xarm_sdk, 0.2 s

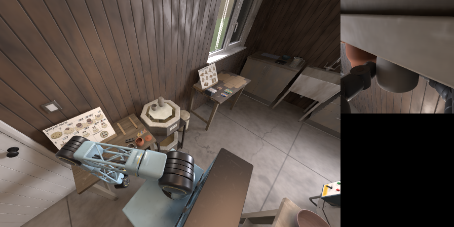R 586 -31 47, 62 -79 -1, 79 62 0, 63, tips 0 -43 176, 30 39 178, 0 43 178, -30 113 167. Base. Head -52 46. Camera -11 140 1031, 42 -55 -72, -79 -61 0
arm.set_servo_cartesian([585.8, -31.3, 47.3, 145.2, 89.5, 93.2])
arm.set_gripper_position(354)
arm.move_thumb(0.0, -43.5, 175.6)
arm.move_index(30.3, 38.9, 177.6)
arm.move_middle(0.0, 43.2, 178.0)
arm.move_ring(-30.3, 113.4, 166.5)
base.move(0.0, 0.0, 0.0)
head.move(-52.3, 46.0)

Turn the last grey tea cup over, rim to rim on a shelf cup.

arm.set_servo_cartesian([586.2, -31.5, 61.4, 126.8, 89.4, 74.9])
arm.set_gripper_position(270)
arm.move_thumb(0.0, -36.3, 174.6)
arm.move_index(30.3, 35.1, 177.1)
arm.move_middle(0.0, 34.9, 177.0)
arm.move_ring(-30.3, 109.7, 169.1)
